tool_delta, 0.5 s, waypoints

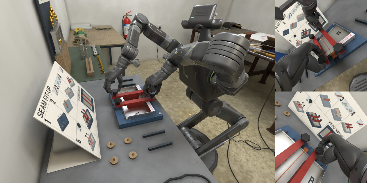R -118 451 699, 0 100 0, -85 0 -53, 31, tips 15 23 124, 24 69 125, 6 70 125, -10 40 58, -21 40 52. L 87 453 684, 0 100 0, 98 0 21, 30, tips 15 -24 124, 24 -69 125, 6 -70 125, -11 -43 56, -22 -42 50. Base. Camera 1353, 1 55 84, 100 -2 0

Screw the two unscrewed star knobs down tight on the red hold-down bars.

R501500500500500604485t502510498i499494499m500494498r499503498l500501499 L498501501501500604485t501484496i499507498m500508498r500500500l501501501 B500500500
